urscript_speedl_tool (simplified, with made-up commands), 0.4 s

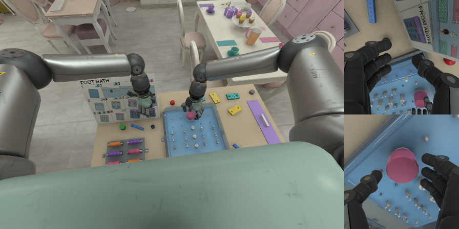R 118 682 372, 0 100 -1, 89 0 -45, 63, tips 0 -41 145, 23 39 147, 0 39 147, -23 39 147. L -134 630 365, 0 100 0, 35 0 94, 32, tips 0 26 145, 23 -24 147, 0 -24 146, -23 -24 147. Base. Camera 783, 0 89 47, 100 0 0

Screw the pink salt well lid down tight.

right: speedl(in_tool([-0.002, -0.002, 0.032, 0.01, 0.01, -2.10]), a=5)
right: rq_move(134)
right: set_thumb([0.000, 0.007, 0.000])
right: set_index([0.000, -0.005, 0.000])
right: set_middle([0.000, -0.004, 0.000])
right: set_ring([0.000, -0.005, 0.000])
left: speedl(in_tool([0.000, 0.000, 0.000, 0.00, 0.00, 0.00]), a=5)
left: rq_move(190)
left: set_thumb([0.000, 0.000, 0.000])
left: set_index([0.000, 0.000, 0.000])
left: set_middle([0.000, 0.000, 0.000])
left: set_ring([0.000, 0.000, 0.000])
set_base([0.000, 0.000, 0.000])
